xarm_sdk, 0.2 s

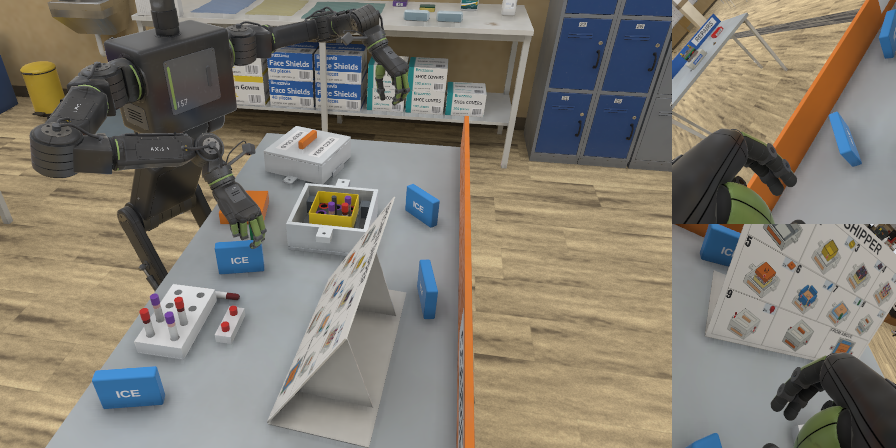R 481 -182 135, 0 0 -100, 100 -9 0, 28, tips 15 25 125, 24 68 125, 6 68 125, -10 40 66, -22 39 59. L 468 389 296, 0 0 -100, -100 0 0, 30, tips 15 -24 125, 23 -69 126, 6 -69 125, -10 -40 66, -22 -39 59. Base. Camera 1288 -823 865, -53 63 -57, 77 64 -1
right.set_servo_cartesian([481.2, -182.1, 134.6, 179.7, 0.2, 84.8])
right.set_gripper_position(249)
right.move_thumb(14.8, 24.9, 124.7)
right.move_index(23.6, 68.0, 125.4)
right.move_middle(6.2, 68.1, 125.2)
right.move_ring(-9.8, 39.8, 65.9)
right.move_little(-21.5, 38.8, 59.4)
left.set_servo_cartesian([467.5, 389.2, 295.9, 179.9, 0.1, -90.1])
left.set_gripper_position(264)
left.move_thumb(15.0, -24.3, 124.6)
left.move_index(23.4, -69.1, 125.9)
left.move_middle(5.9, -69.2, 125.3)
left.move_ring(-9.9, -40.0, 66.0)
left.move_little(-21.6, -39.4, 59.4)
base.move(0.0, 0.0, 0.0)

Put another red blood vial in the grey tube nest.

right.set_servo_cartesian([480.1, -195.7, 122.2, 179.8, 0.2, 75.2])
right.set_gripper_position(248)
right.move_thumb(14.8, 25.5, 124.5)
right.move_index(23.6, 68.0, 125.3)
right.move_middle(6.0, 68.1, 125.1)
right.move_ring(-9.9, 39.9, 65.8)
right.move_little(-21.0, 38.8, 59.3)
left.set_servo_cartesian([467.6, 389.5, 295.7, 179.9, 0.1, -90.1])
left.set_gripper_position(269)
left.move_thumb(15.1, -24.2, 124.6)
left.move_middle(5.8, -69.3, 125.2)
left.move_little(-21.7, -39.4, 59.0)
base.move(0.0, -0.1, 0.0)
